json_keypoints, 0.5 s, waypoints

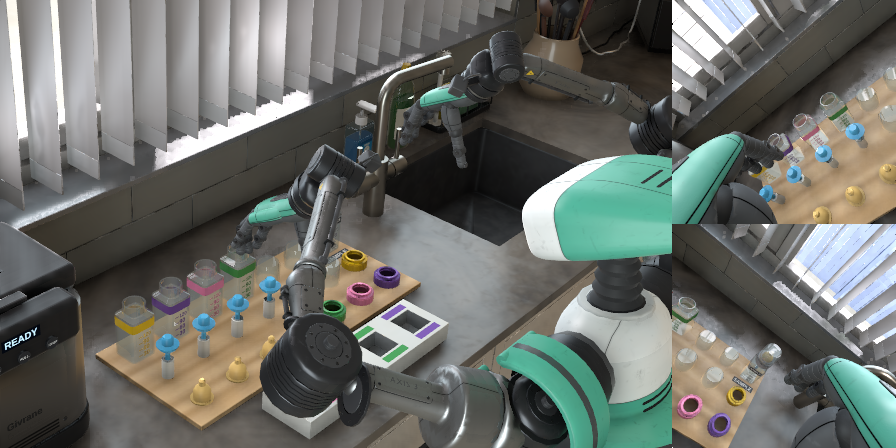R 497 -187 306, 0 0 -100, 100 0 0, 96, tips 15 -12 123, 21 106 124, 4 106 125, -13 107 122, -28 104 102. L 514 164 235, 0 0 -100, -100 0 0, 96, tips 15 12 123, 21 -106 124, 4 -106 125, -13 -107 122, -28 -104 102. Base. Camera -409 1209 1131, 53 -67 -51, -76 -65 7
{"right": {"points": [497.1, -187.3, 425.9, 438.6, -187.3, 306.2, 554.6, -187.3, 305.7], "thumb": [14.9, -12.0, 123.1], "index": [21.1, 105.6, 124.2], "middle": [3.9, 106.3, 125.3], "ring": [-12.6, 106.7, 121.6], "little": [-28.2, 104.4, 102.2]}, "left": {"points": [514.1, 163.7, 354.8, 455.7, 163.7, 235.0, 571.7, 163.7, 234.6], "thumb": [15.1, 12.0, 123.1], "index": [21.1, -105.7, 124.2], "middle": [4.0, -106.2, 125.3], "ring": [-12.5, -106.9, 121.5], "little": [-28.1, -104.4, 102.2]}, "base": [0.0, 0.0, 0.000]}

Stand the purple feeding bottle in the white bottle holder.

{"right": {"points": [494.2, -186.9, 427.4, 436.0, -186.9, 307.4, 552.0, -186.9, 307.3]}, "left": {"points": [511.3, 164.2, 356.1, 453.2, 164.0, 236.2, 569.2, 164.0, 236.1]}, "base": [8.8, -1.0, -0.003]}
